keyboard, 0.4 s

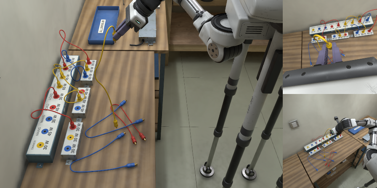R -89 570 906, -68 73 -4, -5 0 100, 14. Base. Camera 1804, -1 69 73, 100 1 0

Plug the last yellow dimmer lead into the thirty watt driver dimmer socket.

> x13
